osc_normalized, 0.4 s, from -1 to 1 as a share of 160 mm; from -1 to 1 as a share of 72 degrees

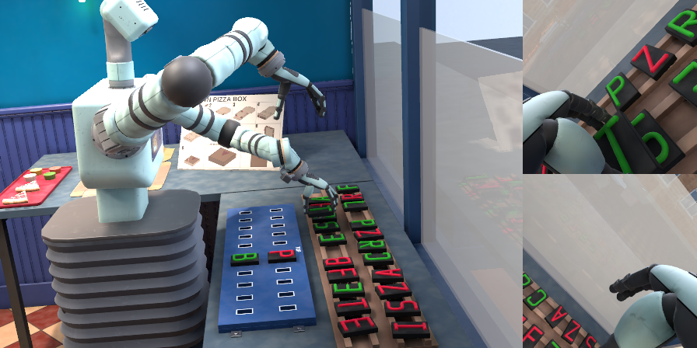R 439 -176 427, 0 0 -100, 100 0 0, 81, tips 13 -10 103, 18 89 104, 3 90 105. L 500 137 74, 0 0 -100, -100 -7 0, 67, tips 13 -1 105, 17 -81 106, 3 -82 105. Base. Camera 349 -1604 743, 0 95 -30, 100 -2 -8

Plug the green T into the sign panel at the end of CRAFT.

[0.000, 0.000, 0.000, 0.000, 0.000, 0.000, -1.00, 0.000, 0.000, 0.000, 0.000, 0.000, 0.000, 0.000, 0.000, 0.000, -0.596, -0.237, -0.001, 0.000, -0.006, -0.022, -0.31, 0.000, 0.000, 0.000, 0.000, 0.000, 0.000, 0.000, 0.000, 0.000, 0.000, 0.000, 0.000]
